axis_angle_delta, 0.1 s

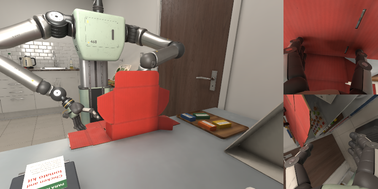R 271 -124 793, 42 60 -69, -39 -56 -73, 92, tips 0 -56 145, 23 54 147, 0 54 147, -23 54 147. L 504 79 841, 27 -4 -96, 2 100 -4, 126, tips 0 75 145, 23 -74 146, 0 -74 146, -23 -74 147. Base. Camera 1074 -290 1146, -83 51 -22, 51 86 3

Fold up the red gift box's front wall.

right position: 0.7 2.8 -4.2; rotation: 0.77 -0.54 0.33 9.1; gripper: 9.2; thumb: 0.0 -0.1 0.0; index: 0.0 0.0 0.0; middle: 0.0 0.0 0.0; ring: 0.0 0.0 0.0
left position: -0.1 0.1 -1.7; rotation: -0.87 0.01 -0.50 0.7; gripper: 11.7; thumb: 0.0 -2.6 0.7; index: 0.0 3.3 0.8; middle: 0.0 0.0 0.0; ring: 0.0 0.0 0.0
base: 0.0 0.0 0.0
